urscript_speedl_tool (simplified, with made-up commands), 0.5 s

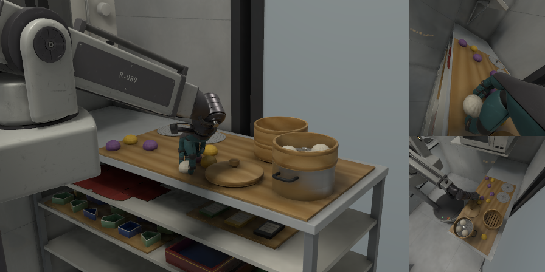R -60 497 1267, -10 99 5, -29 -7 95, 47, tips 15 16 122, 24 79 123, 6 78 123, -8 32 78, -18 32 70. Base. Camera 523, -1 31 95, 100 2 0

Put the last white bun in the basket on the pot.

speedl(in_tool([0.000, -0.001, 0.001, 0.00, 0.00, 0.00]), a=5)
rq_move(148)
set_thumb([0.000, 0.005, 0.000])
set_index([-0.002, -0.012, 0.000])
set_middle([0.000, -0.007, 0.000])
set_ring([0.000, -0.002, -0.007])
set_little([0.001, -0.003, -0.005])
set_base([0.000, 0.000, 0.000])
